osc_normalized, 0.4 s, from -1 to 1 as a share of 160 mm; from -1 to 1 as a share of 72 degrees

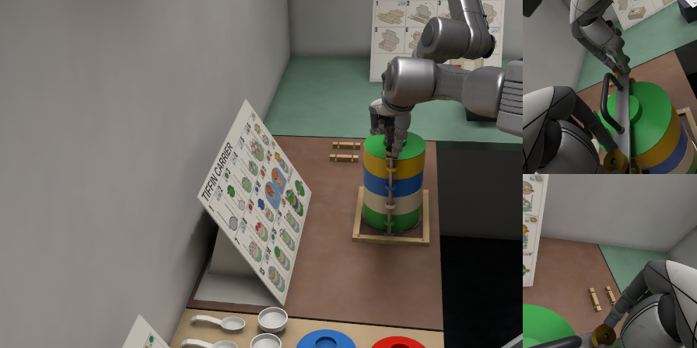R 556 -78 241, 1 1 -100, 69 -72 0, 10, tips 16 32 134, 16 69 135, 7 48 68, -11 45 61. L 561 88 240, 0 1 -100, -39 92 1, 10, tips 16 -33 134, 19 -69 135, 7 -48 68, -11 -46 60. Base. Camera 539 1320 950, 21 -82 -53, -98 -20 -7

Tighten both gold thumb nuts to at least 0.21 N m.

[0.000, 0.000, -0.003, 0.002, 0.003, -0.052, 1.00, -0.007, -0.003, 0.005, 0.000, 0.000, 0.000, 0.000, 0.000, 0.000, 0.000, 0.000, 0.000, -0.003, -0.002, 0.004, -0.004, -0.002, -0.049, 1.00, 0.000, 0.000, 0.000, 0.000, 0.000, 0.000, 0.000, 0.000, 0.000, 0.000, 0.000, 0.000, -0.001, 0.001, 0.001]
